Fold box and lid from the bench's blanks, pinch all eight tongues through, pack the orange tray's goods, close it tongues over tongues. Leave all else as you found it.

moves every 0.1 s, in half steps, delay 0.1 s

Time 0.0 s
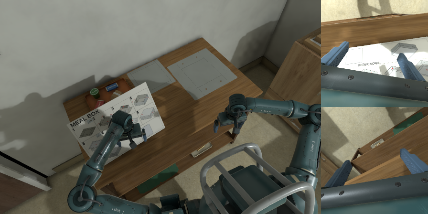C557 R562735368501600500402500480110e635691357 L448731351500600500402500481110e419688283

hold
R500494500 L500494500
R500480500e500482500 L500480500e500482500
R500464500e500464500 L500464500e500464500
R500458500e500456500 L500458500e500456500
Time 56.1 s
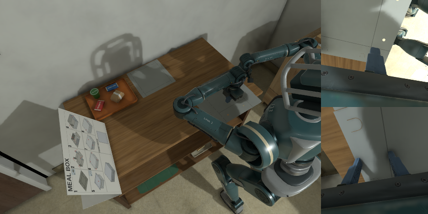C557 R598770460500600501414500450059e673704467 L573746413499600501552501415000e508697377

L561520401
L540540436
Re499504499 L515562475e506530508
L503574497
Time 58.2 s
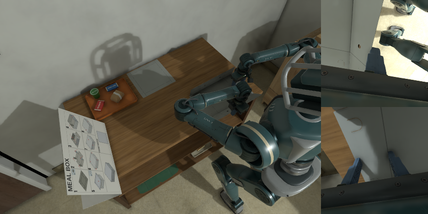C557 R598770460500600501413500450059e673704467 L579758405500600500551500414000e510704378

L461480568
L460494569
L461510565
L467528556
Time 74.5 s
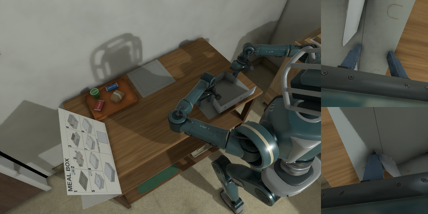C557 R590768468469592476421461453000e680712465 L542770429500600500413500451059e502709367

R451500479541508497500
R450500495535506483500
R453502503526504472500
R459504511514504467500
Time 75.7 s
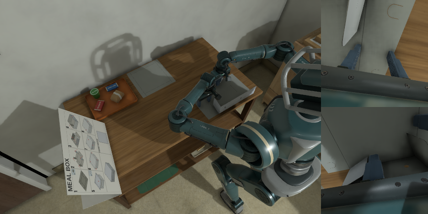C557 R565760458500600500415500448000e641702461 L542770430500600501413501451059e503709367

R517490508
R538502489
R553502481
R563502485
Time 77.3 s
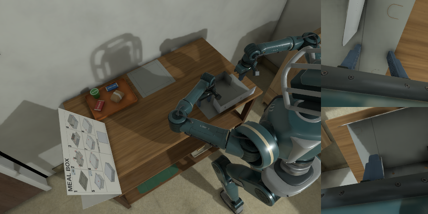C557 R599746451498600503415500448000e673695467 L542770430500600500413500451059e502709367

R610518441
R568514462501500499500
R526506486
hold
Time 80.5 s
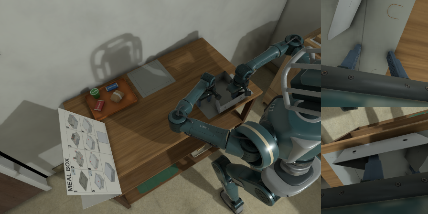C557 R585756429500600501415500448000e651695464 L542770430500600501413500451059e503709367

R504502558
R514502562
R523502560
R532502551e547494505
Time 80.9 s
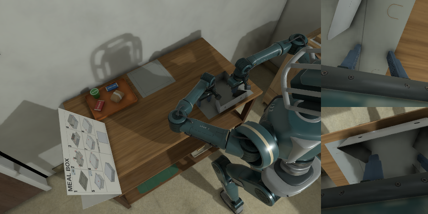C557 R586756439500600500415500448000e657696466 L542770430500600500413501451059e503709367

R531500540
R515494519
R496488502
R490466496
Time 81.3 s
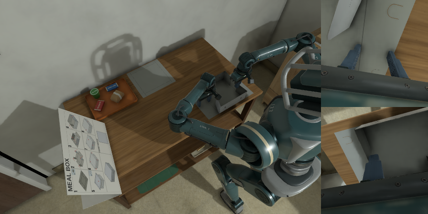C557 R592756447500600500415500448000e665695466 L542770430500600500413500451059e502709367

R500446503
R526454527
R551476553
R565494566
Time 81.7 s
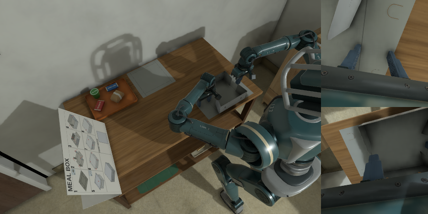C557 R593747449500600501415500448000e666691466 L542770430500600501413501451059e503709367

R568502568
R568512568
R560522564
R537550540e538516494
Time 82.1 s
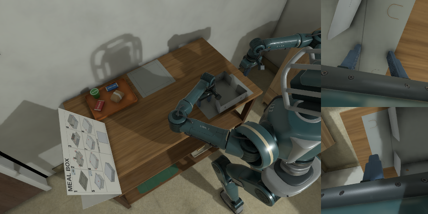C557 R607747463500600500415500448000e682693465 L542770430500600501413500451059e502709367

R513578515
R500594503
R499590501
R497564500
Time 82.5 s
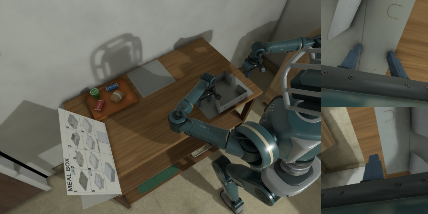C557 R612761468500600500415500448000e687699465 L542770430500600501413501451059e502709367

R497538500
R497516500
hold
hold
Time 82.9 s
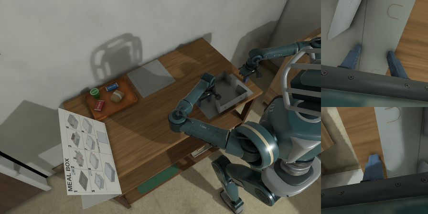C557 R612770468500600501415500448000e686703465 L542770430500600501413500451059e503709367

R491504495
R484502491500500497500
R480502489
R486502492
R491502495
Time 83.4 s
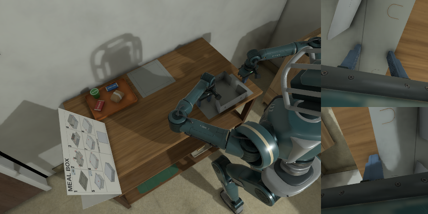C557 R609770467502600501415502448000e683703466 L542770430500600501413501451059e503709367

R493498496
R491484495
R490466493
R484454491
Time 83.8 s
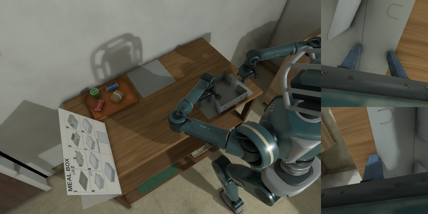C557 R609770467502600501415502448000e682702466 L542770430500600500413500451059e502709367

R486456492
R507482504
R525512515499500504500
R520540513
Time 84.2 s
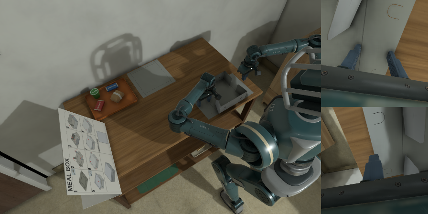C557 R607761465501600501415502448000e682699466 L542770430500600501413500451059e502709367

R506552505
R491538497e486506503
R488512495e486498503 Le500500500
R488486495
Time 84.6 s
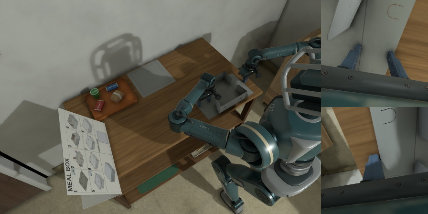C557 R610770467500600500415500448000e684702465 L542770430500600500413500451059e502709367

R488476495
R483464489
R475456485
R465454479
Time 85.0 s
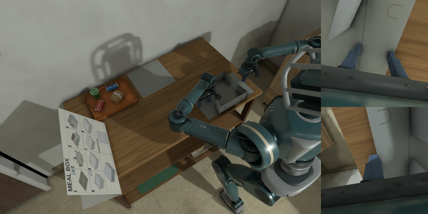C557 R608765466500600501415501448000e682700466 L542770430500600500413500451059e502708367

R454458471
R439468463
R433482460
R451490471
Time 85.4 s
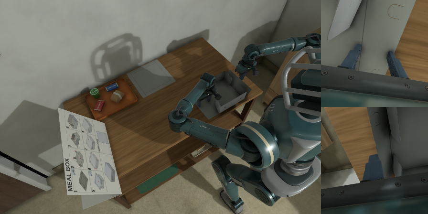C557 R600756461500600500415500448000e674697467 L542770430500600501413500451059e502708367

R475494485
R513492509
R541488527
R562486539
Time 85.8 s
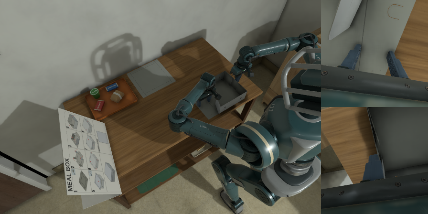C557 R594754458500600500415500448000e669696467 L542770430500600501413501451059e502708367

R561482537500500500540e566488493 L501502499499500501460
R538474524499500499540 L501464499499500501460
R509470505499500499540 L499418499499500501460
R467474480500500500540 L497390500500500500460
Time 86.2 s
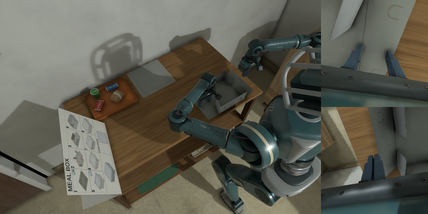C557 R606750464500600500415500448007e681694466 L542767429500600500413500451048e502707367

R435482459501500499534 L496396496500500500461
R418494451 L477432481500498500500
R416502449500500500500 L455474463500496500500
R416510449 L443502455499496499500
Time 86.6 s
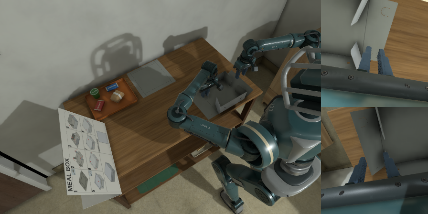C557 R594746458500600500415500448043e669692466 L540747428500600501413500450012e501698365

R423522453e418500489 L445518457499496499500
R452550472 L465548473
R484578491 L487576491
R500594500 L500592500e500532497
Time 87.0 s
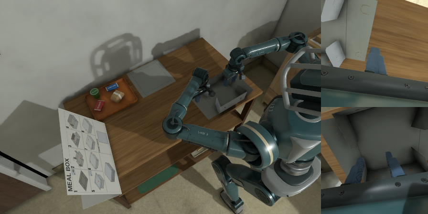C557 R579751449500600500415500448050e653693465 L530751420500600500415500448000e497701353

R501590501 L501588501e501526501
R500566500 L501564501e501522501
R500540500 L501538501
R500516500 L501516501
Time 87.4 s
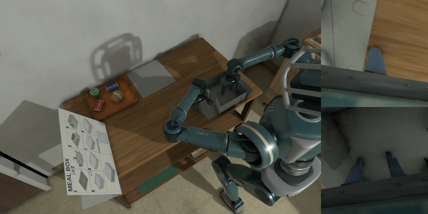C557 R580768449500600500415500448050e652702465 L530767420500600500415500448000e497707353

hold
hold
L507504504499500501500
L513502507497500503500
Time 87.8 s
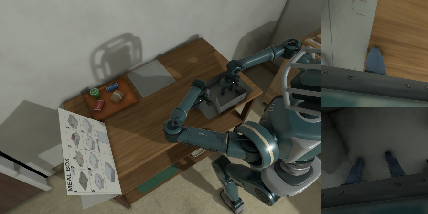C557 R579770449500600501415500448050e652702465 L530770420500600500415500448000e497708354

L516502509
L514502508
hold
L509498505501502499500
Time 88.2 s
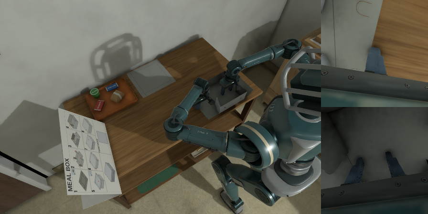C557 R579770449500600501415500448050e652702465 L532770421498600499415497447000e498707356

L509484505
L510466507
L516454509
L517456511
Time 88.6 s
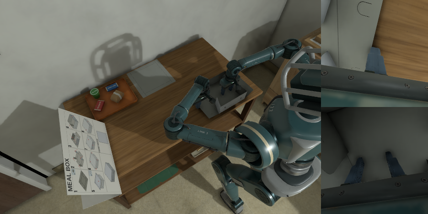C557 R580770449500600501415500448050e652702465 L533765421498600499414498448000e498706357

L496480499501500499500
L475512485501500496500
L477540487
L491552497
